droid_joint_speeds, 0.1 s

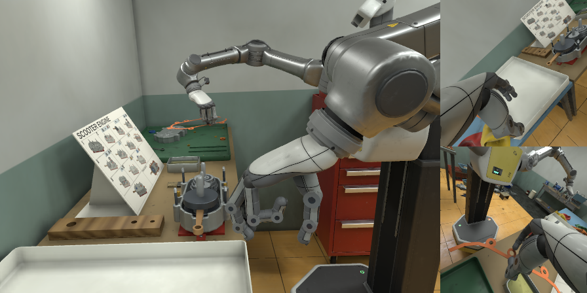R joints 97 66 -92 88 145 -84 -84, 584 -268 955, -11 -7 -99, -50 87 0, 8, tips 17 34 122, 18 68 123, 7 48 70, -11 45 63. L joints 27 129 -43 111 137 -35 -25, 459 599 1002, 0 0 -100, -97 25 0, 58, tips 13 -14 134, 26 -88 135, 7 -88 135, -11 -44 71. Torso joints 613. Base. Camera 527 974 1243, 1 -96 -30, -100 0 -4

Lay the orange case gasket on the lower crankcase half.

[0.07, -0.03, 0.00, 0.26, -0.03, 0.50, 0.64, 1.00, 0.000, 0.000, 0.000, 0.000, 0.000, 0.000, 0.000, 0.000, 0.000, 0.000, 0.000, 0.000, 0.00, 0.00, 0.00, 0.00, 0.00, 0.00, 0.00, 0.43, 0.000, 0.000, 0.000, 0.000, 0.000, 0.000, 0.000, 0.000, 0.000, 0.000, 0.000, 0.000, 0.000, 0.000, 0.000, 0.00]
